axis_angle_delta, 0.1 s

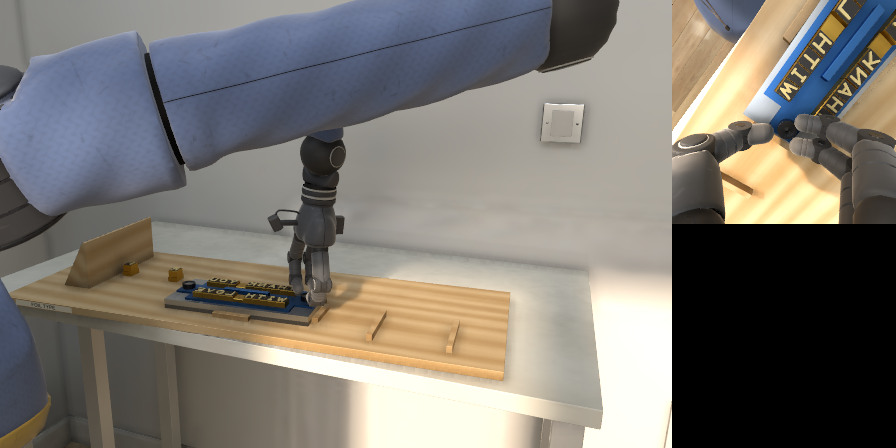R 640 -243 47, -2 10 -100, 73 68 5, 21, tips 0 -23 159, 15 22 161, -15 18 159. Base. Camera -232 -723 447, 87 42 -26, 44 -90 1

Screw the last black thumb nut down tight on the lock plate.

position: 0.1 0.0 0.0; rotation: 0.04 -0.10 0.99 25.0; gripper: 2.3; thumb: 0.0 0.0 0.0; index: 0.0 0.0 0.0; middle: 0.0 0.4 0.1
base: 0.0 0.0 0.0
